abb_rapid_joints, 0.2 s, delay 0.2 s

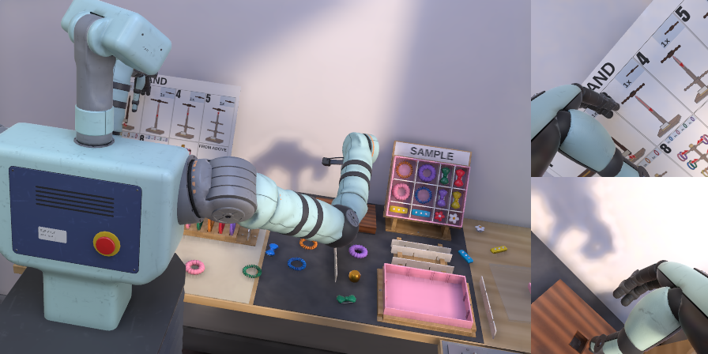R joints 37 51 -3 69 72 -71 14, 615 -472 850, 6 1 -100, 100 3 6, 48, tips 13 9 105, 18 70 106, 3 70 105. L joints 64 -15 9 102 41 -153 67, 556 74 1040, 0 0 -100, -100 0 0, 81, tips 13 10 103, 18 -89 104, 3 -90 105. Torso joints 223. Base. Camera -914 -392 1801, 84 7 -53, 14 -99 9
T_ROB_R: MoveAbsJ [37.4,50.5,-3.4,69.0,72.0,-71.5,14.5], vmax, fine, tool0;
T_ROB_R: g_MoveTo 48.5;
T_ROB_R: Set_thumb [12.7,9.1,104.6];
T_ROB_R: Set_index [17.7,70.1,105.6];
T_ROB_R: Set_middle [3.4,70.2,105.3];
T_ROB_L: MoveAbsJ [64.1,-14.6,8.5,101.6,41.0,-152.6,67.1], vmax, fine, tool0;
T_ROB_L: g_MoveTo 80.6;
T_ROB_L: Set_thumb [12.7,10.3,103.3];
T_ROB_L: Set_index [17.8,-89.0,104.3];
T_ROB_L: Set_middle [3.5,-89.5,105.3];
Set_torso [222.8];
Set_base [0.0,0.0,0.0];

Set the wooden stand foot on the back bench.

T_ROB_R: MoveAbsJ [45.2,44.6,-4.6,46.9,69.8,-57.8,-4.6], vmax, fine, tool0;
T_ROB_R: g_MoveTo 49.1;
T_ROB_R: Set_thumb [12.8,8.3,104.6];
T_ROB_R: Set_index [17.7,70.4,105.6];
T_ROB_R: Set_middle [3.5,70.5,105.3];
T_ROB_L: MoveAbsJ [64.1,-14.7,8.6,101.8,40.9,-152.8,67.2], vmax, fine, tool0;
Set_base [-0.1,0.0,0.0];
